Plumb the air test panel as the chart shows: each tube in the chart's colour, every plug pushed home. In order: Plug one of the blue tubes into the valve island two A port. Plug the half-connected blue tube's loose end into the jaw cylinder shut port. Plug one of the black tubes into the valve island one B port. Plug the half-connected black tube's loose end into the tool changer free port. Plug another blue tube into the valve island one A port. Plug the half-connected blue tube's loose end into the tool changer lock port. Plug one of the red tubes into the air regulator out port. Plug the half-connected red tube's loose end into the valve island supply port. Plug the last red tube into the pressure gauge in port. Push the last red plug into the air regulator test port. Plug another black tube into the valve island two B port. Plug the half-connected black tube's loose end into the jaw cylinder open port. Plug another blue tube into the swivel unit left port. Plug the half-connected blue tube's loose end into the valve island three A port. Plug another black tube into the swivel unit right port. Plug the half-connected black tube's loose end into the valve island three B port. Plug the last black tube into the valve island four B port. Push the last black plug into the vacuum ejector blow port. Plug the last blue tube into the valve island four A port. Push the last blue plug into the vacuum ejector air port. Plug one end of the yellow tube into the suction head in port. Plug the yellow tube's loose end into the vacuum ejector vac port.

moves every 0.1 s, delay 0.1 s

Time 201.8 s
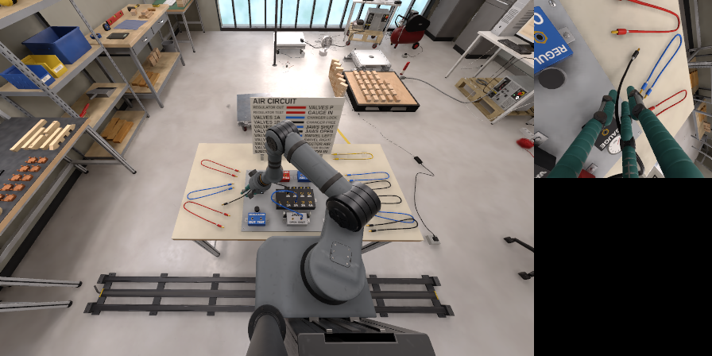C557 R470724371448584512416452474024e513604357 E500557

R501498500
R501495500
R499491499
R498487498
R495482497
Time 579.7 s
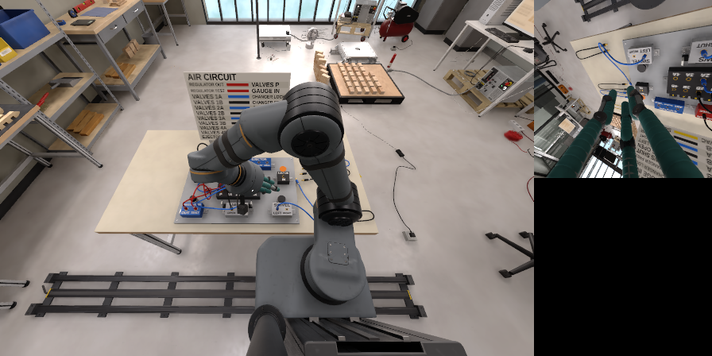C557 R505638331550582528432557455024e518545306 E500557

R500487500
R500494500
hold
hold
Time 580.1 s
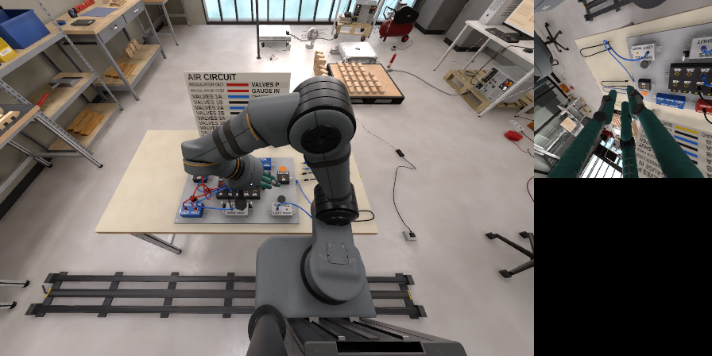C557 R505631331550582528432558455024e520544306 E500557

hold
B500507500
B500520500
B500535499
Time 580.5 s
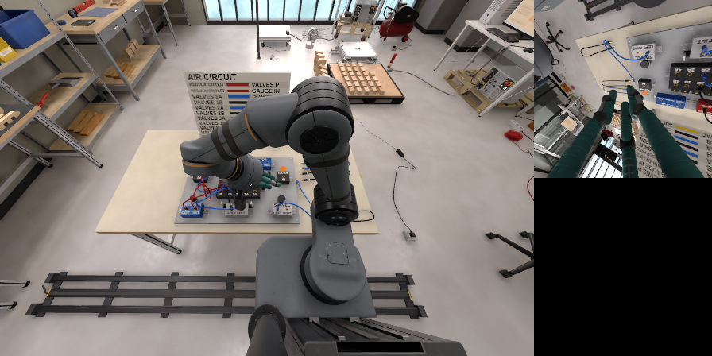C557 R505632331551581528432558455024e518544306 E500557

B500547499
B500555500
B500560500
B500560500
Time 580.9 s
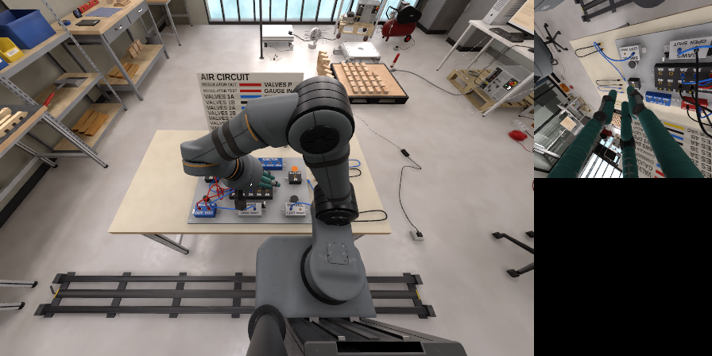C557 R505632331551581529432558455024e519544306 E500557

B501556499
B501549499
R502500501 B500539500
B500526500
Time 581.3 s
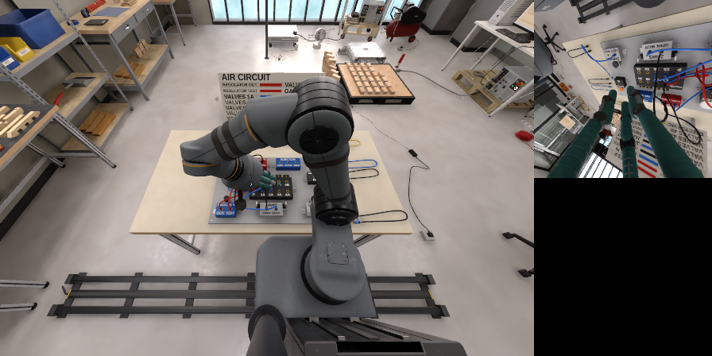C557 R505632331551581528432558455024e520544306 E500557

B500512500
hold
hold
hold
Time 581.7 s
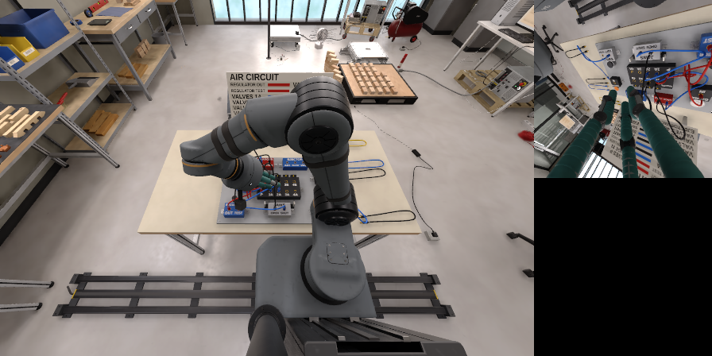C557 R505631331551581528432558455024e520544306 E500557

hold
hold
hold
hold
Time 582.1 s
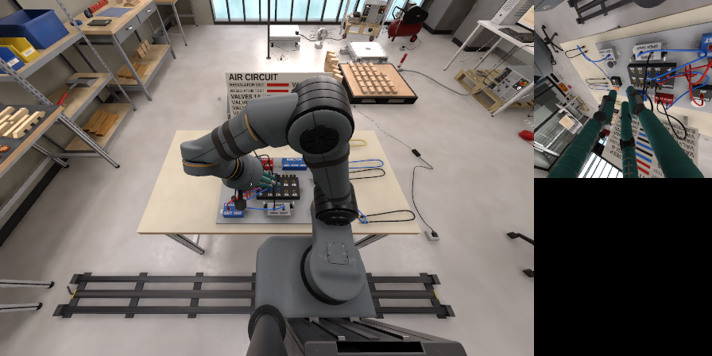C557 R505631331551581528432558455024e520544306 E500557

R503500501500501501500
R507501502500503503500
R513503505501506506500
R519503507501509508500
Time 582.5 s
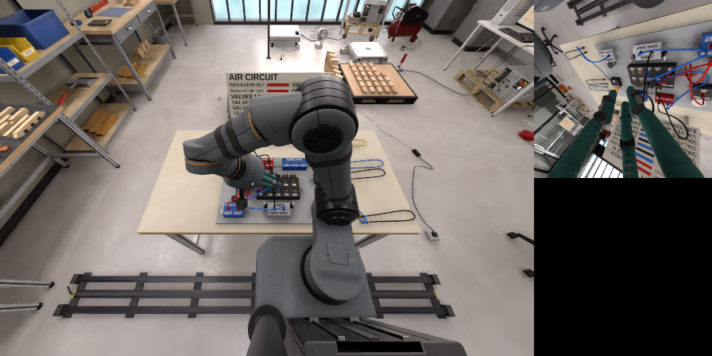C557 R507632332550582528430557456024e522543306 E500557

R524503509501512511500
R526504509501513512500
R528505510501513513500
R528505510501513513500
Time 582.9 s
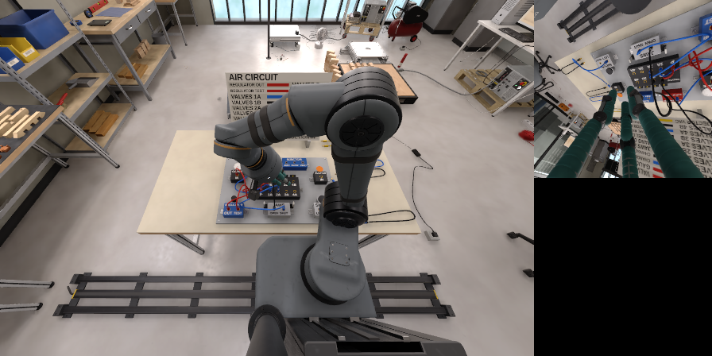C557 R516633335541589521416546470024e536541306 E500557

R529504510502514512500
R528504510502514512500
R528504510501513513500
R529504509501513513500
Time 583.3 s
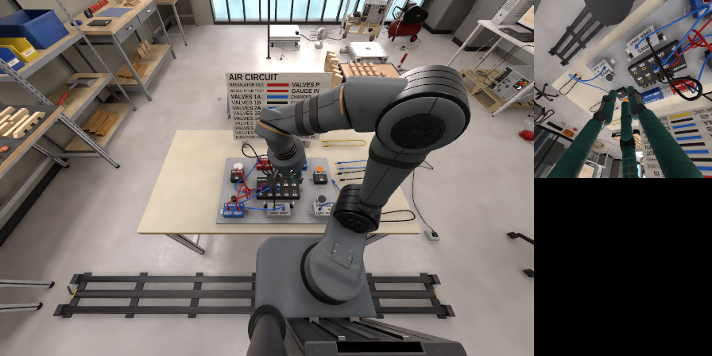C557 R528636340527595516405529490024e554539303 E500557

R529505509502514512500
R528505510502514512500
R528504510501513512500
R529504509501513512500
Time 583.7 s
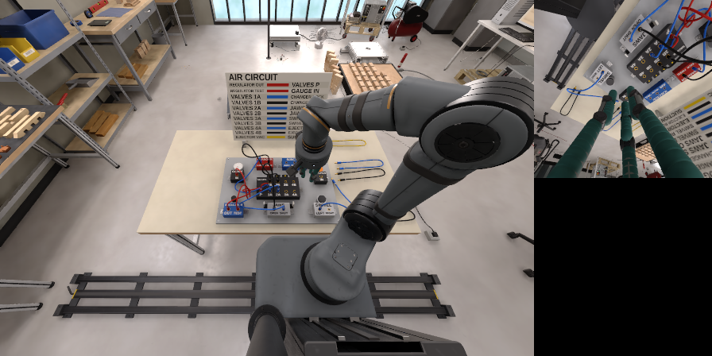C557 R541638344512598514401510510024e568538295 E500557

R529505509502513512500
R529505509502513512500
R529505509502514513500
R529505510502514513500
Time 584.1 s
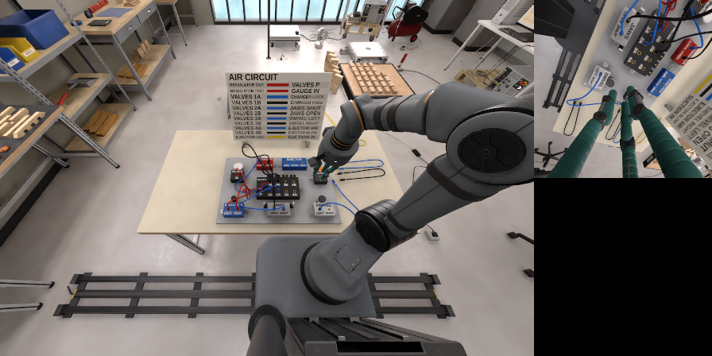C557 R555640349494599515406489532024e575538288 E500557

R530505510502513512500
R530505509502513512500
R529506509502514512500
R529506509502514512500
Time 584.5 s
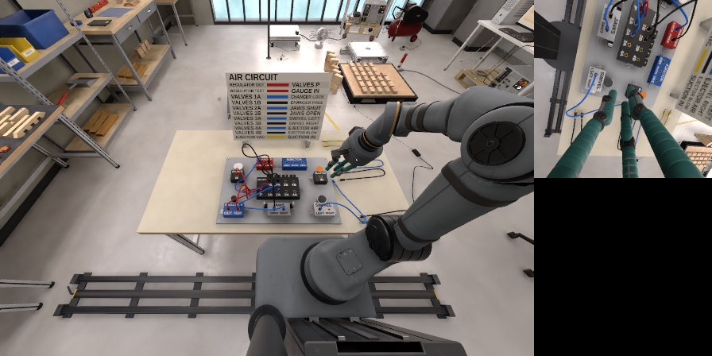C557 R566642352480596519416473548024e580539289 E500557

R530506509502513512500
R530505509502513512500
R529506508502514512500
R529506508502514512500
